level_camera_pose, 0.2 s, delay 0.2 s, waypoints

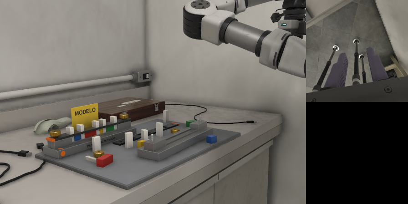R 446 73 1152, 0 100 2, 80 -1 60, 34. Camera 317, 0 18 98, 100 2 0
R611518538500600502580499560034

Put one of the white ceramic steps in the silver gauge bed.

R585526530499600501593500536034
